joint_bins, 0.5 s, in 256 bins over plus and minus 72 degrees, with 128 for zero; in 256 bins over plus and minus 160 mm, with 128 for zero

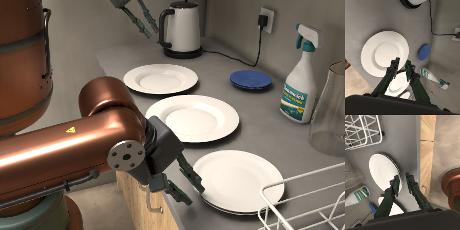R joints -26 57 24 113 -111 64 -101, 407 -507 51, 54 9 -84, -83 -15 -55, 22. L joints 76 74 -73 122 -111 54 -47, 534 148 186, 51 -29 -81, 70 -40 59, 22. Torso joints 502. Camera 209 -936 495, 31 81 -50, 94 -35 0

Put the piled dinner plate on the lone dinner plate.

125 127 133 133 130 126 128 45 128 128 128 128 128 128 128 41 128
